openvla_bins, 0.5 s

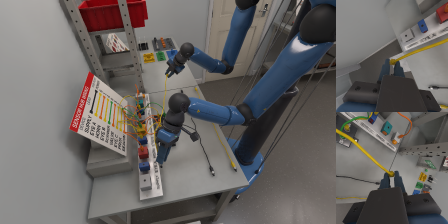R 4 -240 1019, -43 36 83, -67 -74 -2, 16. L -24 177 612, -28 92 27, 46 -12 88, 16. Base. Camera 814, -7 -70 -71

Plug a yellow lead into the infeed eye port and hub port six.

120 175 83 67 130 167 0 89 119 142 177 75 141 0 128 128 128
